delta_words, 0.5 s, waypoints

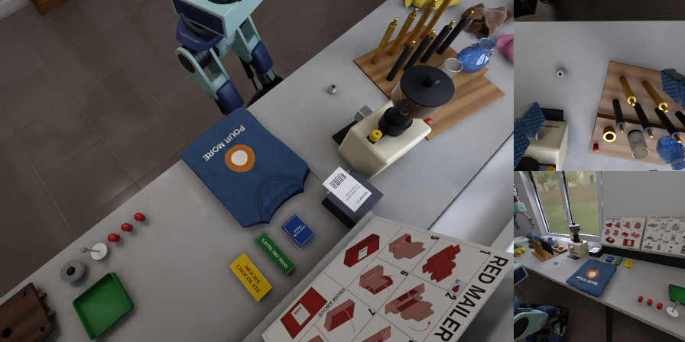R 292 418 740, 0 100 0, 55 0 84, 138. Base. Camera 759, -4 93 36, 100 4 0

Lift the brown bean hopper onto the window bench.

B502489489
